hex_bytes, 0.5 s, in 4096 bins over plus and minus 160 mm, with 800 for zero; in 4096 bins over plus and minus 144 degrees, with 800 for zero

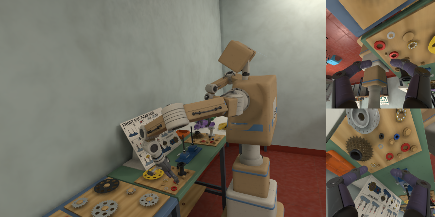R 277 500 1549, -27 96 -3, 33 6 -94, 50, tips 0 -38 138, 0 29 130. L -7 565 923, 38 90 21, -48 0 87, 39, tips 0 29 131, 0 -26 130. Base. Camera 1426, -2 20 98, 99 11 0

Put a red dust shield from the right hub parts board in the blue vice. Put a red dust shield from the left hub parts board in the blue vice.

75D94BA8A83E7A5901AA18008337D48007FB7FE8227EA8698027F6805B03800800800800800800800800800
